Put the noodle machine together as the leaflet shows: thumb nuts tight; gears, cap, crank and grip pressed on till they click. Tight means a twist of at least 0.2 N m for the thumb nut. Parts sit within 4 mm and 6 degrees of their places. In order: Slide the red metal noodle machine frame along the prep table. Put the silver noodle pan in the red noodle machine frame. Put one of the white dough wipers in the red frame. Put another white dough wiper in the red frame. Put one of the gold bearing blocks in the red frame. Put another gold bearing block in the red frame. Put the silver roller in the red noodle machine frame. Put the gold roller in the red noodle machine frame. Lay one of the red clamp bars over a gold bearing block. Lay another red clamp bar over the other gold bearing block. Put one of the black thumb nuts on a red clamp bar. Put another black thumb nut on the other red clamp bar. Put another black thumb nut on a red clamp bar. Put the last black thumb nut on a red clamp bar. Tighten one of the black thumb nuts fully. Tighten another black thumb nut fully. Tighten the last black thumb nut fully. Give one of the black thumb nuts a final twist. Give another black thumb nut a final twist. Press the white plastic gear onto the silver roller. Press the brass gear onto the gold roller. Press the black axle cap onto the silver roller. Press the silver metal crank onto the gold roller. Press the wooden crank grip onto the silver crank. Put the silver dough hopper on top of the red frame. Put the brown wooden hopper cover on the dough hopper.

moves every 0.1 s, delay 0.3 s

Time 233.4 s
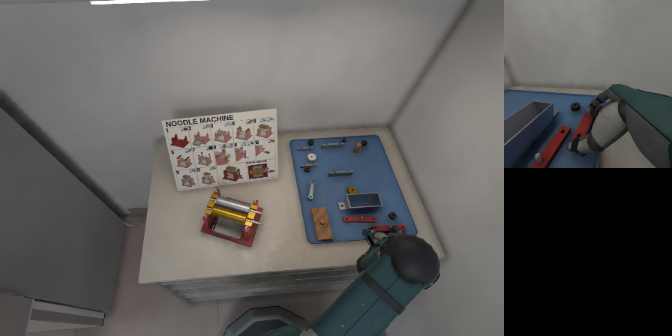C559 R627745335510567574599487498043t518506625i515583625m506545562e577631279

R493495499
R494495500500499500500
R496496500
hold
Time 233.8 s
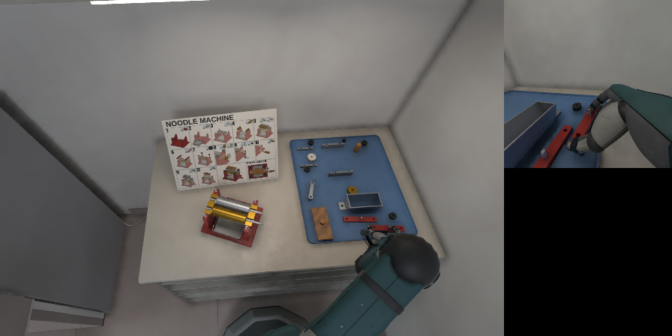C559 R625743335509566575599488499043t519507624i514583625m506545562e576629279

hold
R500500500
R500498500t499514499i502486499
R499491500
R498482502
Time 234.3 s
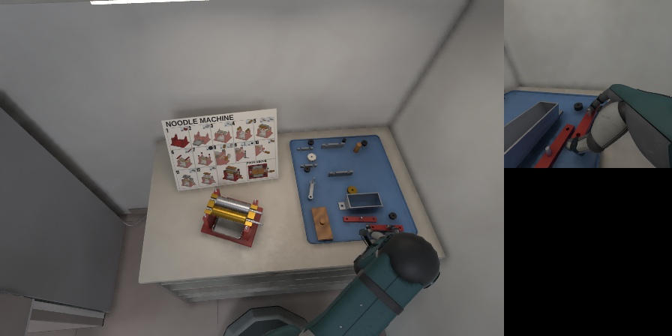C559 R624743335509566574599488499043t519507624i514583625m506545562e575628279

R494473505500499500500
R490468510500497500500
R483462516500496500500
R477459521500494500500
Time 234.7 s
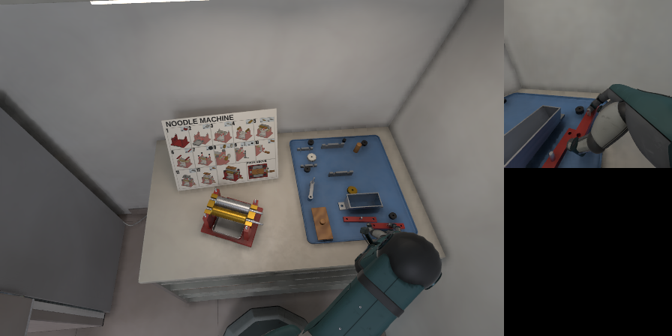C559 R622734336508566575599488501043t518507624i514583625m506545562e572623278

R473458524500493500500
R470459525500492500500
R470463524500492500500
R472469522500493500500
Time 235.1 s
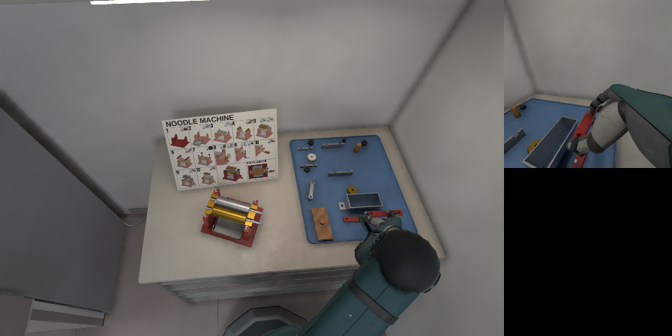C559 R613718345501566575599488509043t518507624i514583625m506545562e562610275

R476476518500494500500
R480481514501495500500
R487489509
hold
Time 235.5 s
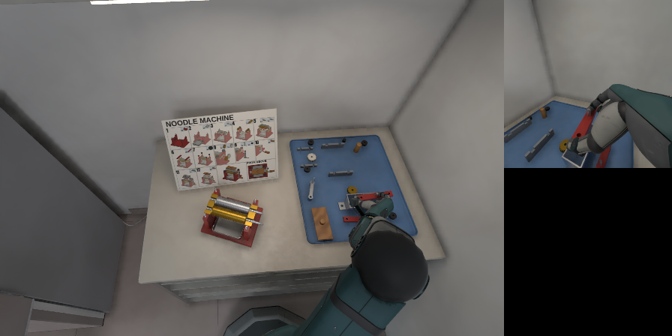C559 R603707352495566575598488517043t518507624i514583625m506545562e551601271

R499499501
hold
hold
B500500505
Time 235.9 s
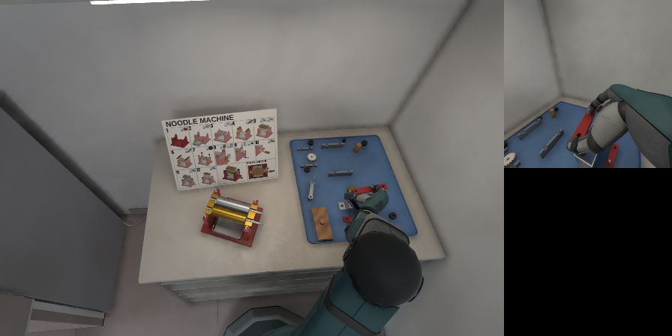C559 R600704354493566575597488520043t518507624i514583625m506545562e549600271

B500500513
Rt499514500i502486499 B500500524
R499499500 B500500533
B500500542
R499500500 B500500550
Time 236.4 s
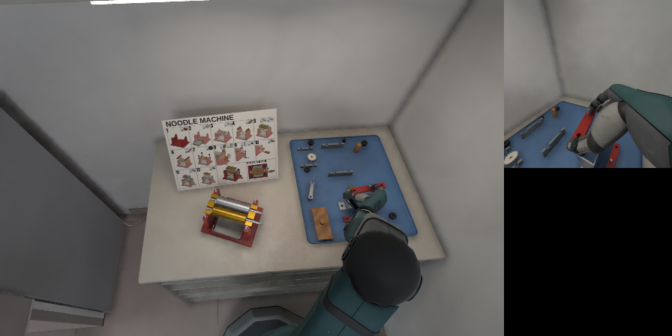C559 R596704356491566575597488522043t518507624i514583625m506545562e547600271

B500500559
B500500566
B500500571
R499499500 B500500576
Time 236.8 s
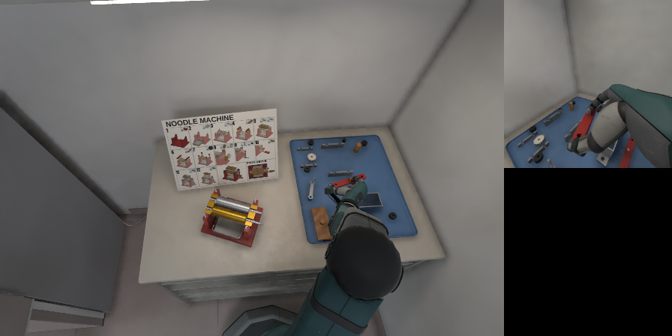C559 R578704364482566573593488534043t517506625i515583625m506545562e539600274

B500500580
B500500583
B500500584
B500500584
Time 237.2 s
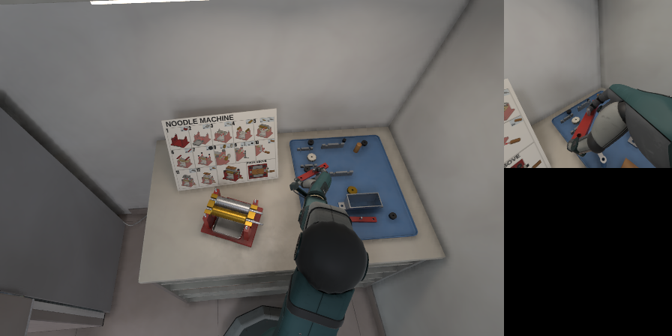C559 R546704371466566568584488553043t517506625i515583625m506545562e527600275

B500500584
R500499499500500499500 B500500583
B500500580
R500500500500500500500t501514499 B500500576
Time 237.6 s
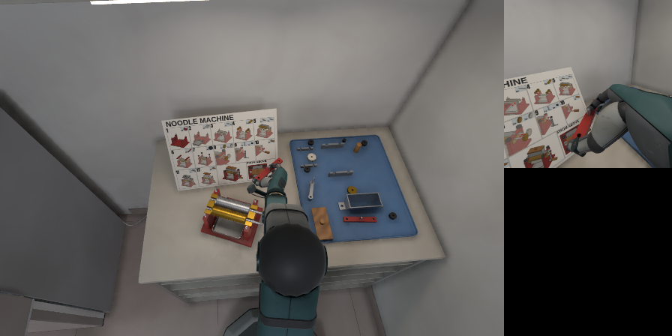C559 R503704370450566556566488574043t517506625i515583625m506545562e513600273

R500500500 B500500570
B500500563
B500500556
R501499500 B500500549
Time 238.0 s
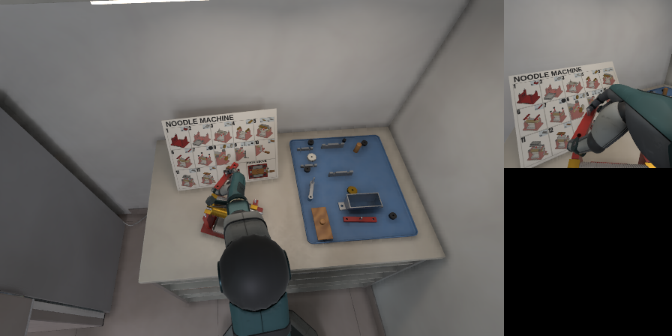C559 R473704362440566545550488586043t517507624i515583625m506545562e501600269

B500500541
B500500531
B500500521
R501500500 B500500511
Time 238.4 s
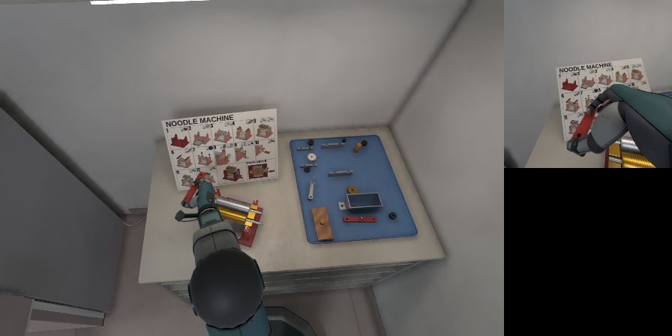C559 R450704351433566534535488593043t518507624i515583625m506545562e493600264

R501500501 B496500504
B483500500
B467500499
B456500499
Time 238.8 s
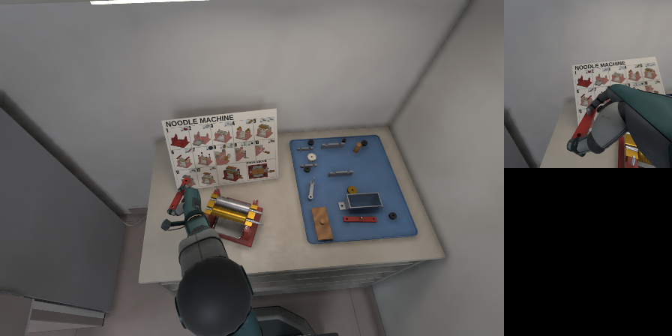C559 R444704348432566531531488594043t518507624i515583625m506545562e492600263

B454500500
B461500500
Rt502514500i501486499 B476500500
hold
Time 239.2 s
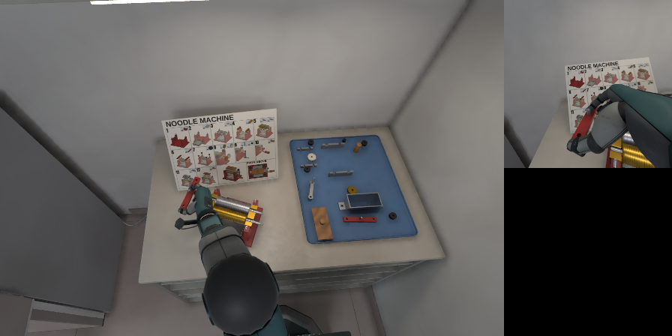C559 R459704349432566531532488594043t518507624i515583625m506545562e508600264

hold
hold
R502499500500500500500
hold
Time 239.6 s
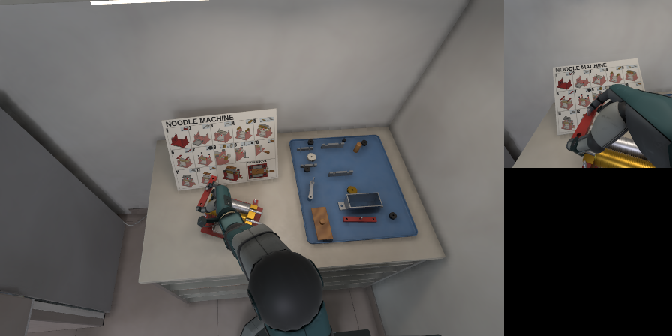C559 R466704350432566531531488594043t519507625i514583625m506545562e514600264

Rt499514499
hold
hold
R503509495502500499500
